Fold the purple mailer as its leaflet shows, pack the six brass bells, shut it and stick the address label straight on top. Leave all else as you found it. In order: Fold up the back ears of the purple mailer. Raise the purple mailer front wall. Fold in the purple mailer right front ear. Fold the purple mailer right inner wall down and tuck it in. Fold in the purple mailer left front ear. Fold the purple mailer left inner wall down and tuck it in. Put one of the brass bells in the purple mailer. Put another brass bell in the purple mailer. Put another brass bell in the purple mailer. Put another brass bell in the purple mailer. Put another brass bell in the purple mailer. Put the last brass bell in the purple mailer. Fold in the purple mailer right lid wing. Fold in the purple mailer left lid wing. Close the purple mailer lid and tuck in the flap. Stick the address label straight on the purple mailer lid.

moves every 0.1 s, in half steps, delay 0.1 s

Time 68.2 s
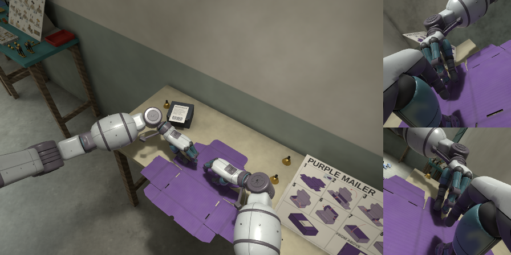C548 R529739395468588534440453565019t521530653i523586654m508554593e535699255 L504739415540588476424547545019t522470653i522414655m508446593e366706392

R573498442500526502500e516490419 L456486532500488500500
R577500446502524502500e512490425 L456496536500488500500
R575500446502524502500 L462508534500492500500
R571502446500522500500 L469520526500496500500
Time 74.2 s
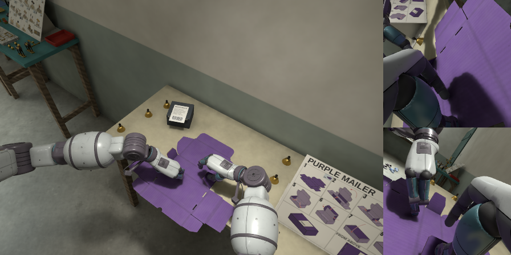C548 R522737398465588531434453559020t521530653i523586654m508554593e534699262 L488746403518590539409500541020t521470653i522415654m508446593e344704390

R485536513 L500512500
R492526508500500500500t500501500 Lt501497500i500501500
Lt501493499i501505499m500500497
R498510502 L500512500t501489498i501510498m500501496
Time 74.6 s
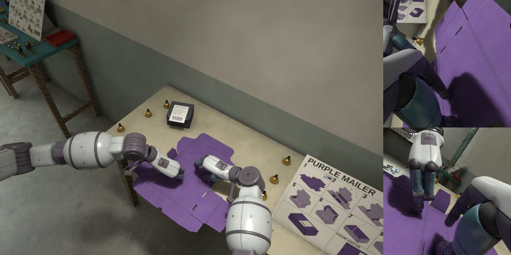C548 R519742401465588531434453558017t522532653i523586654m508554593e531700264 L488746403518590539409500542019t521469653i522414654m508446593e344704390

Rt500497501 Lt501489498i501511498
L496508502498500502500t501495499i501508499m500500496
Rt499495501 L490488507494502502500t499510502i499496501m500500503
L485468511490504499500i499493502m500500503
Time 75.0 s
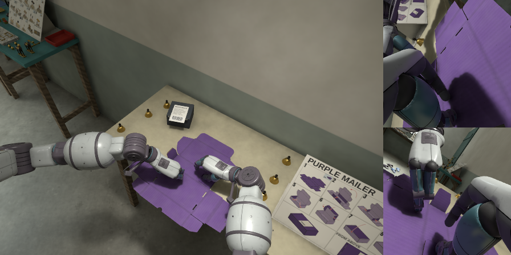C548 R519742400465588531434453558016t522534653i523586654m508554593e532700264 L488746403519590539409501541005t522458651i523420653m508446588e344704390

Rt499494501 L483462519482508495500
Rt499494501 L489480513484506495500i500499500m500499502
Rt499494501 L496494508
hold
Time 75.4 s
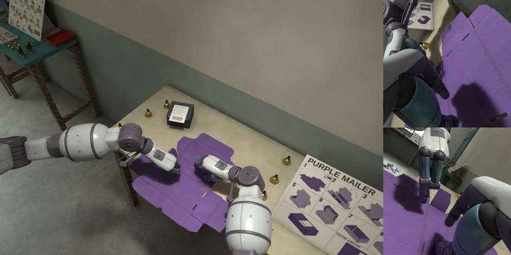C548 R519742401465589531433454558017t522532653i523586654m508554593e532700264 L485741405522593530411507544019t521469653i522413655m509446592e340700394

Rt499494501
R502502502500500500500 L500502500t501500500
Rt498493501
hold
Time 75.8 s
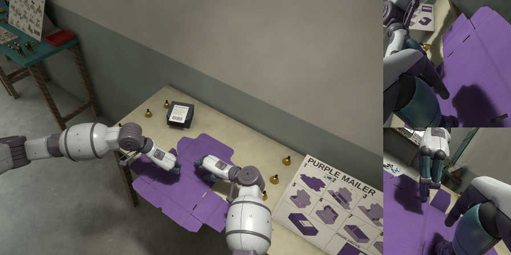C548 R519742401465589531433454559018t522532653i523586654m508554593e532700264 L485741405522593529411508544020t521470653i523414655m509446593e340700393

hold
hold
R500510498 L498500506494502498500
R498516498500502502500 L493496512486506495500
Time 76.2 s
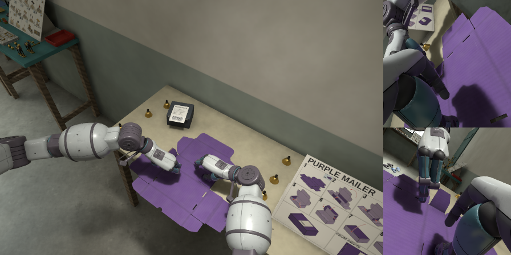C548 R519742401465589531433454558019t522530653i523586654m508554593e532700265 L485741405522593528411508545020t521470653i523414655m509446593e340700393

L487492521476510491500
R498516500500500502500 L481488525469512490500
L480486531467512490500
L480488531465512488500
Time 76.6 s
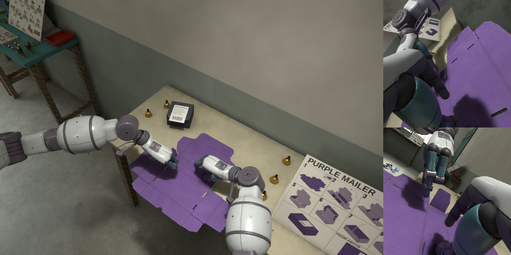C548 R519742400465588531434453559018t520531653i523586654m508554593e532700264 L482738408530595510415521548020t522470653i523414655m509446593e337696395

Rt500493501 L482488531465512488500
L484490531465512488500
Rt500492502 L494490542469510490500
L507498554476510491500
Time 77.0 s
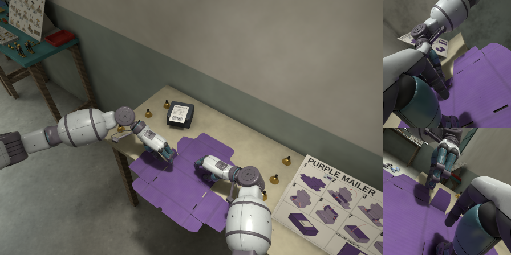C548 R519742400465589531434454559018t521531653i523586654m508554593e532700264 L478735413538591485422540548020t522470653i523414655m509446593e336697395

L525504565486506495500
Rt501492501 L539510564
L540502538
Rt501491501 L532492504
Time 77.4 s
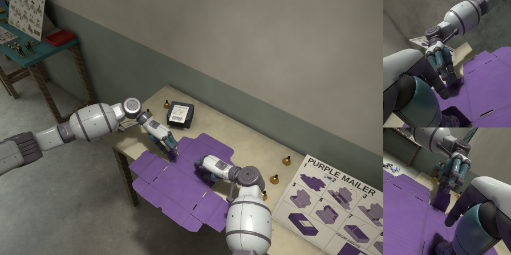C548 R519742401465589531434454559018t521531653i523586654m508554593e532700264 L484736425541588475425548546020t522470653i523414655m509446593e348699396

L529486484500496502500e508496506
L531484478500494500500e504496504
Rt500490501 L533496476500498500500
L535506476500504500500
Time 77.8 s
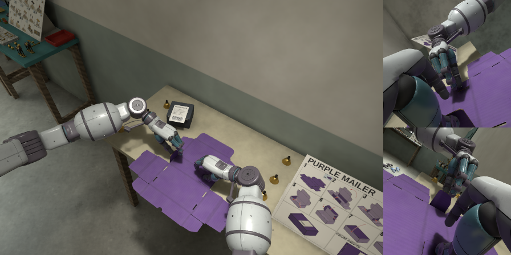C548 R519742401465589531434454559019t521531653i523586654m508554593e532700264 L491733421541588476424547545020t522470653i523414655m509446593e353698397

L533518478
Rt501491502 L529524480
L523530483
L519532487
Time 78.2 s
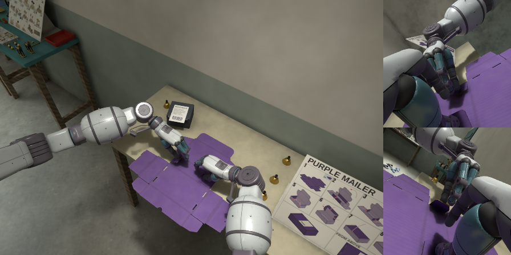C548 R519742401465589531434454559018t521531653i523586654m508554593e532700264 L496736417540588475425547546020t522470653i523414655m509446593e358700396

L516532491
Rt501490501 L514528495
L510518497
hold
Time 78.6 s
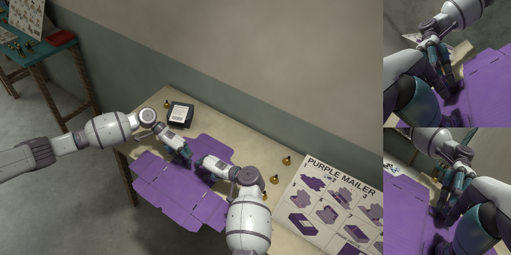C548 R519742401465589531434454559019t521530653i523586654m508554593e532700264 L499742415540588475425547546019t522469653i523414655m509446593e361703394

R498516500 Lt499501501
L502508500
R498514498500500500500t502490501 L502506500500500502500t499500501i500501500
R493506486499504488500 L500498506505502512500t499497500i500504500
R487496475499508476500 L499488514507504522500t500496500
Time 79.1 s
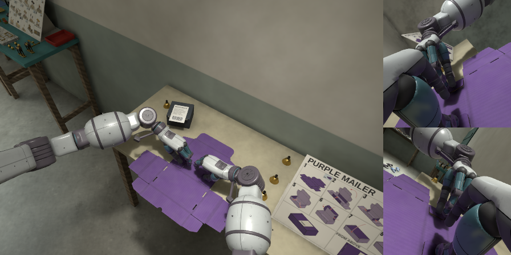C548 R519742401466589531434454559019t520530653i523586654m508554593e532700264 L499742415539589476424546546017t521468653i523414655m509446593e361702395

R484486467498510470500 L495476518509506528500t500497500i500505500
R482480467500512468500t502496501 L491474519508506530500t500498499
R475488473500512468500t501501500 L485484525498508530500t501490498i502510498m500500497
R465502482498510468500t500506500 L482496529488508529500t501483495i502516495m500501496
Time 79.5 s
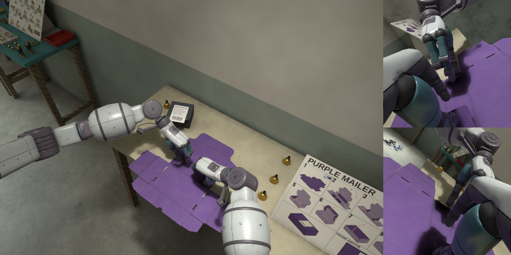C548 R517740395487594531430469564028t522521654i523586654m508554593e537697253 L497738418522596480419529551011t522463653i523419655m509446593e365694402

R459512490498510470500t499508499 L484504531483508527500t501485496i502514496m500500496
R456514494498512470500t499507499 L486506531483506527500t499508502i499493502m500500503
R454516494498512468500 L484508529483508527500t499514504i498488504m500500503e557466517
R454518496500510468500t499502500 L483506525483508525500t499515504i498488503m500500503
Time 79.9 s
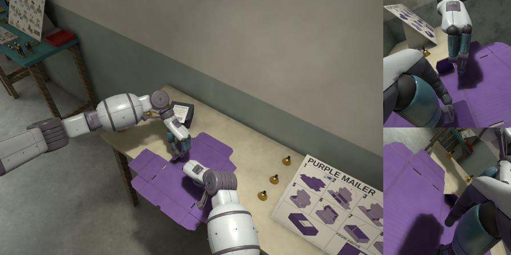C548 R510741392511595530430486570021t522528654i523586654m508554593e539696249 L493738424502595469417519553000t522452650i525429652m509446589e375688406

R466524498501508476500 L489502517489504517500t499505501i499496501
R478532497499506484500e484516505 L496502506t500500499i500501500
R490536499500504492500 Lt500498499
R496534500
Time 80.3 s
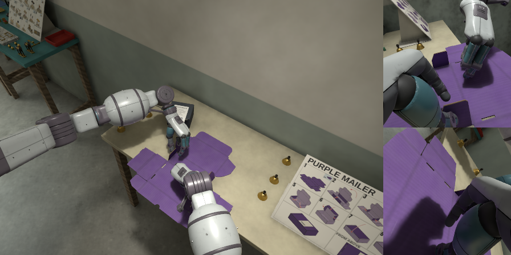C548 R504746392530591528434499575019t521530654i523586654m508554593e535700250 L490738427490592461417514555012t521465653i523419655m509446592e383683408

R500532498
Rt503501500i500500501
Ri500500501
Rt503504499i500499500
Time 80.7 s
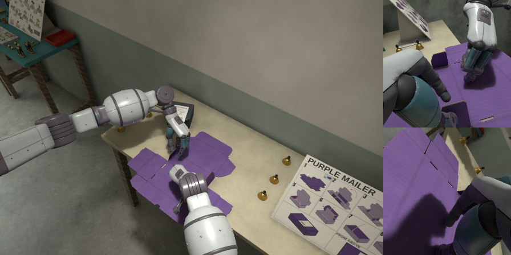C548 R503747392532590529435499576020t519529653i522586654m508554593e534700250 L490738427490592462417513555010t521464653i523421655m509446592e383683407

Rt503508499i501496499m500500497
Rt503507499i500497499m500499496
Rt503508499i501495499 L502500506
Rt504509499i501493499m500500496 L504500508
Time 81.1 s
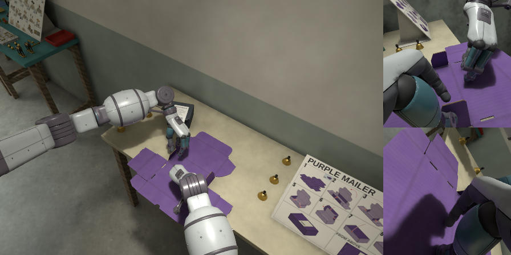C548 R503747392532590530435498576019t518530653i523585654m508554590e534701250 L490738427490592462417513555010t521464653i523421655m509446592e383683407

Rt504510499i501492499m500500496
Rm500500496 L502502504
Rt504505499i501495499m500500496
Rt503501500i500497500m500500496
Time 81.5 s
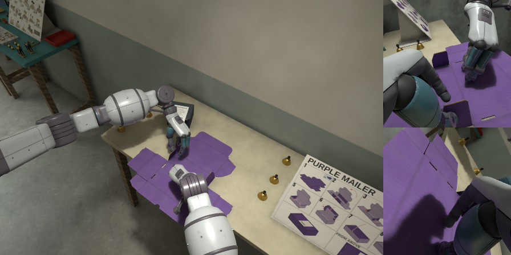C548 R503747392531590530434498575012t518535652i523584654m509554585e534701250 L490738427490592462417513555010t521464653i523421655m509446592e383683408

Rt503499500i500499500m500501497 Li500503499
Rt503498501m500501500 L498502508t500497500i501506499
Rt503497501i500500501m500501502 L493502514500502500500t500496500i501506500
Ri500501501m500500504 L491500519
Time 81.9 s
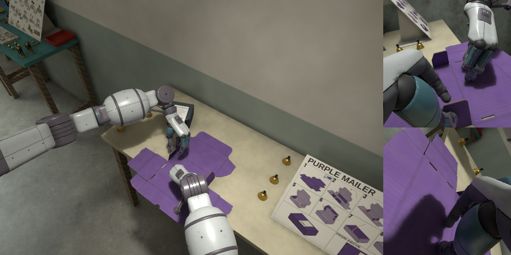C548 R503747392531590530434497575013t518536652i523584654m509554582e534701250 L490738428490592462417513555008t521463653i524423655m509446592e383683408

Rt503496501m500500504 L493502516t500496500i500504500
Rm500500504 L497502510i500505500
Rm500500504 L500502506t500497500i501505500
Rt503496501 Lt500496500i501505500
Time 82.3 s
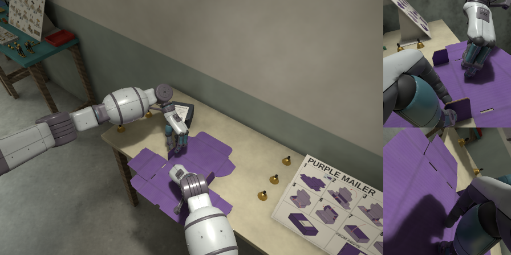C548 R503747392531590531434497575013t518536652i523583654m509554586e534701249 L488738430489592462418513555000t521458653i524429655m509446592e383682408

Rm500500502 Lt500496500i501505500
Rm500500502 Lt500496500
Lt500498500
Lt500496499i500505498
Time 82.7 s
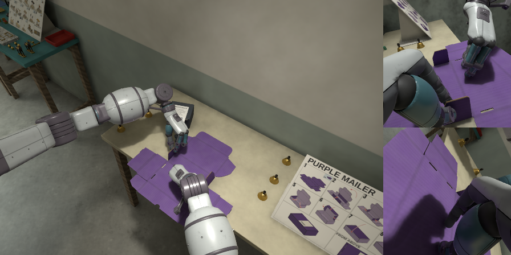C548 R503747392531590531434497575013t518536652i523583654m509554590e534701249 L488738431489592462418513555000t522455653i525434656m509446592e384682408

Lt501491497i502510496m500500497
Lt501486495i502514494m500501496
Li502513495m500500496
Rm500500501 L502502502m500500496
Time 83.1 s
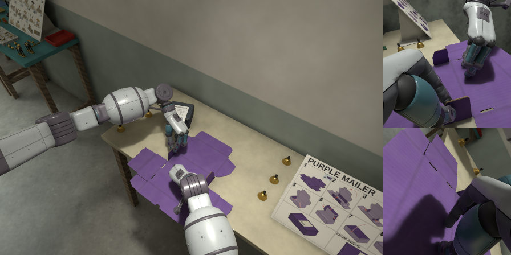C548 R503747392531590531434497575013t518535652i523583654m509554590e534701249 L488738431489592462418513555000t522454653i525436655m509446589e384682408

Li502513496m500500496
Li502514495m500500496
L502504502
Lm500500496
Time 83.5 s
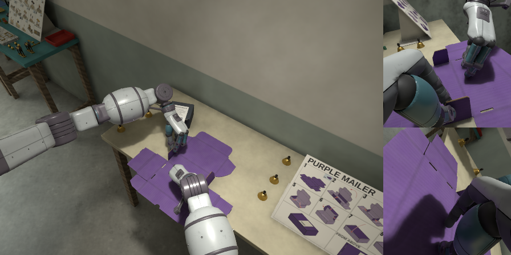C548 R503747392531590531434497575012t518536652i523583654m509554591e534701249 L488738431489592462418513555000t522454653i525436655m509446584e384682408

hold
L500500496504502498500m500500497
L491490484515500489500m500499498
L482484471525500481500
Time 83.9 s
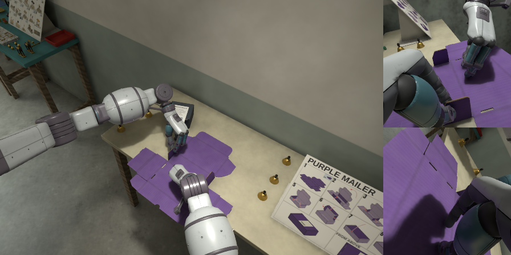C548 R503747392531590531434497575012t518535652i523583654m509554591e534701249 L488738430490592463418513556000t521454653i525436655m509446581e383682408

L474482465527500475500i502513495m500498498
L474488461527500475500e396514494
R506530498494500498500 L476492459527500475500
L476498457527500475500
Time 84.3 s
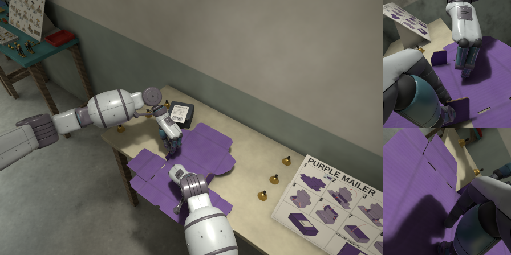C548 R502747392531590530434497575013t518534652i523582654m509554591e534701249 L483734424506599485420514558000t520454653i525436655m509444578e358686407

L476506457527502475500
L476512457527502477500
L476520459527502477500
L478526461527502475500t504488496
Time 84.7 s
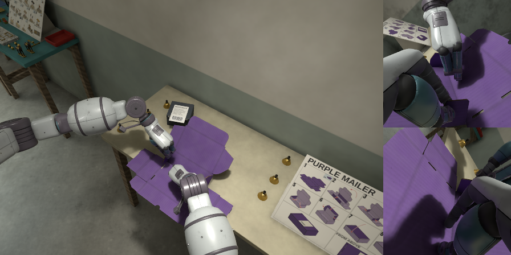C548 R502747392531590531434497575013t518534652i523582654m509554591e534700250 L480734418522598504423515561000t520453652i525435655m509444578e344688404

L480532463527502475500
L484532471521502479500
L493524484511502489500
L502514496
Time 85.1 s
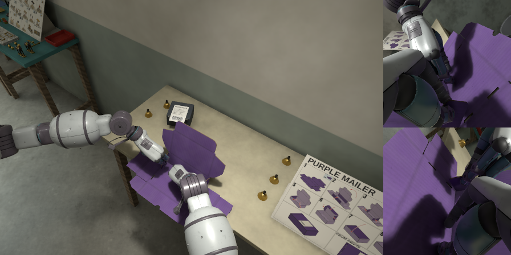C548 R502747392531590531434497575013t518534652i523582654m509554591e534701249 L475738411539589523426515565000t520453652i525434655m509444578e328691397

hold
hold
hold
L504520500498500502500t504489497i502513495
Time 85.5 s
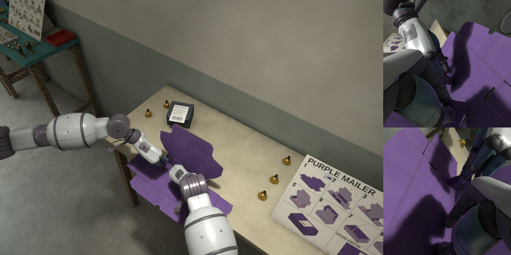C548 R502747392531590531434497575013t518534652i523583654m509554591e534701250 L475738411539589524426515565000t520453652i525434655m509444578e328691397

L506530500498498504500t504490498i502512496
L506538502498498506500t504491498
L506540506498500506500t502492498i502512496
L506540508498500508500t500493498i502512496
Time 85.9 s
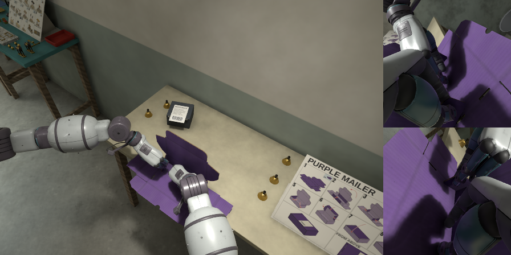C548 R503747392531590531434497575013t518534652i523583654m509554591e534701250 L475741410537590524425514564000t524453653i525434655m509444578e329692396

L506546506498498508500t499492498
L508544504498498506500
L506540504498500506500i502510497
L506538504t500492498
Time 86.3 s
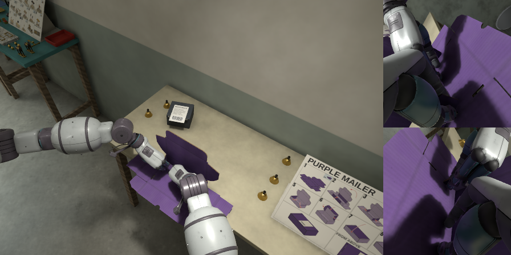C548 R503747392531590530434497575014t518534652i523583654m509554591e534701250 L475746410533591524423511563000t522453653i525434655m509444578e331693396

Li502511496
Li502512496
hold
R506526500t503497501 L506536504498500500500t501491497i502514495m500500501
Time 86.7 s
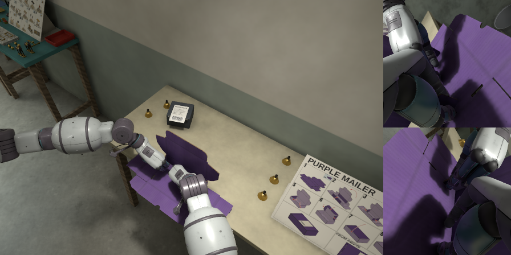C548 R503747392531590531434497575014t518534652i523583654m509554591e534701250 L475746410531592525423509563000t521452652i525433656m509444578e332693397

R502504496t503495501i500503501 L506538502t502484495i504522492
R493482486494498498500t503493501i499505501m500500501 L506540498498500500500t503480493i505525490
R468474472502496494500t502493500i499505500m500500502 Li504525489
R445476453509494489500t500495500i499504500 L504542498i504525489
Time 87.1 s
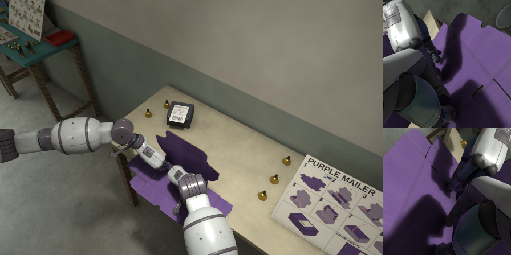C548 R501744389532590529434499575021t521529653i522587655m509554592e535700249 L475746410531592525422509562000t521452652i525434655m509444579e331693396

R427498438513492485500t500497500
R420506434515490485500i500501500 L504540498496502502500
R418512434515490485500
R418514434515490483500
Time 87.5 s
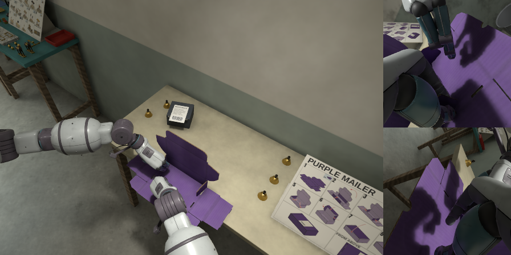C548 R486742377539583541429499571026t521525653i522590655m509554593e531704238 L475746410531592525422509562000t521452652i525434655m509444579e331693396

R416516432515492483500
R423518436517492483500
R446536455515494485500
R471552480513496487500
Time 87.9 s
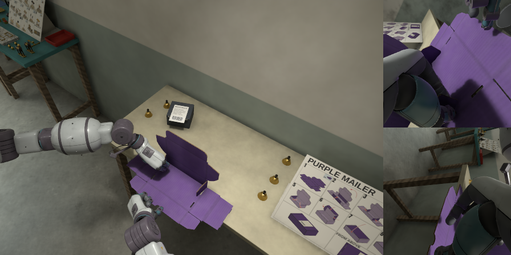C548 R469744363546572553425499566026t521525653i522590655m509554593e522712223 L475746410531592525422509562000t521452652i525434655m509444579e331693396

R498554506511498489500
R515540521508498494500
R524504531502500500500
R524470531496500504500
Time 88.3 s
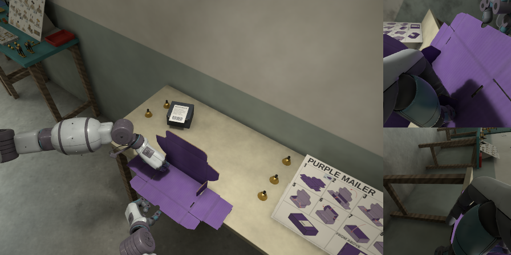C548 R468753364549565558424500565026t521525653i522590655m509554593e515716217 L475746410531592525422509562000t521452652i525434655m509444579e331693396

R524450533488500509500
R530446536483500513500i499502500
R534450544479500519500i498503500
R539458548477502519500
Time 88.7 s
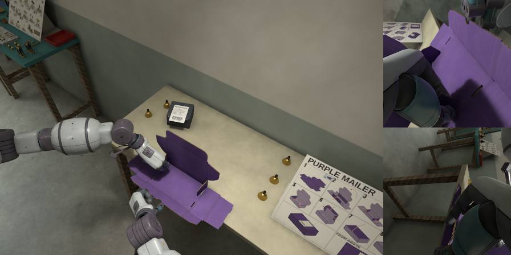C548 R472743369545572553424500564026t522525653i523589655m509554593e523712226 L475746410531592525422509562000t521452652i525434655m509444579e331693396

R545470550483502515500i498503500
R551482549489502511500
R554496545
R554508539i498502500
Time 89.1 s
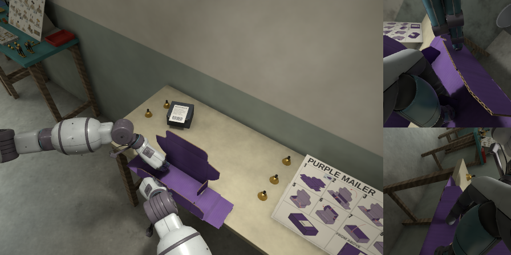C548 R480738378538581544424500565027t521525653i522591655m509554593e531704239 L475746410531592525422509561000t521452652i525434655m509444579e331693396

R537512526
Ri498500500
Ri499499499
R506504506
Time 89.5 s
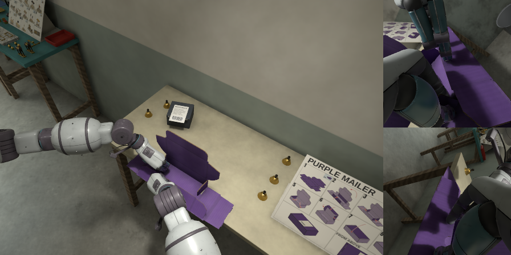C548 R485738381537582544424500565028t521525653i521593655m509554593e534702241 L475746410531592525422509561000t521452652i525434655m509444579e331693396

R506502500498500504500i499498499
R501492472499496516500i499498500
R495482438497494528500
R495484414500496536500i499498500
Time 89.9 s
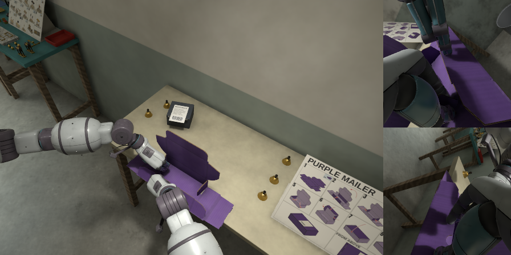C548 R484737377531584545423494563027t521525653i522592654m509554593e535700239 L475746410531592525422510562000t521452652i525434655m509444579e331693396

R499492410502498538500i499498500
R514502425506504538500
R531504450508508538500i499500500
R546508469510510538500i500501500
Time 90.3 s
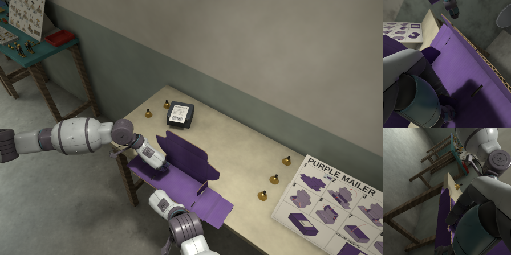C548 R484735360509588547427473563027t521525653i522590655m509554593e540692218 L475746410531592525422510562000t521452652i525434655m509444579e331693396

R553506481512510535500
R553508485512510531500e514460457
R550508489510510530500e496486460
R546512490509512528500i500499500
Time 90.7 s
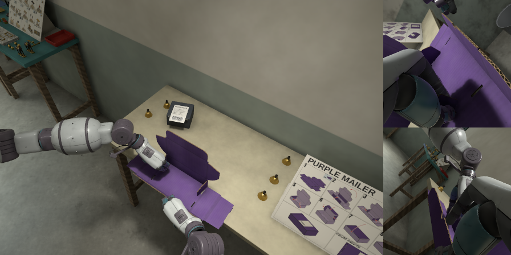C548 R492735356492584554440452565027t521525653i522591655m509554593e543682205 L475746410531592525422510562000t521452652i525434655m509444579e331693396

R548510489509512528500
R549512485512512529500e441554451
R551512485512512531500e427566454 Le506506498
R555514487514512531500
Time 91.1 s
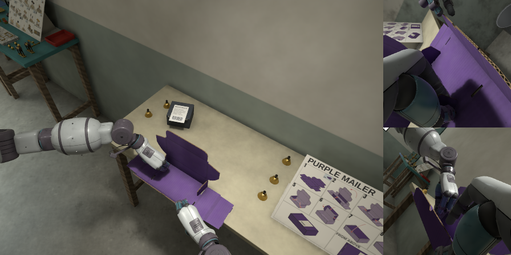C548 R502737352479575562460435564027t521525653i522591655m509554593e531692194 L475746410531592525422510562000t521452652i525434655m509444579e331693396

R552520499511510527500
R545526514509506522500
R538518534505492514500
R533506546502476506500
